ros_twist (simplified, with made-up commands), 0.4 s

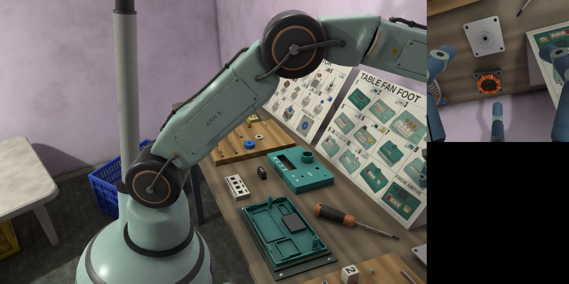R 525 -244 162, 0 1 -100, 70 71 1, 119, tips 0 -68 147, 58 33 146, -58 33 146. Base. Camera -56 -598 633, 20 84 -50, 95 -29 -9

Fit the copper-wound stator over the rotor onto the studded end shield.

twist: {linear: {x: 0.000, y: 0.000, z: 0.000}, angular: {x: 0.00, y: 0.00, z: 0.00}}
gripper: {position: 0.119}
thumb: {thumb_x: 0.000, thumb_y: 0.000, thumb_z: 0.000}
index: {index_x: 0.000, index_y: 0.000, index_z: 0.000}
middle: {middle_x: 0.000, middle_y: 0.000, middle_z: 0.000}
cmd_vel: {linear: {x: 0.039, y: -0.080}, angular: {z: 0.000}}
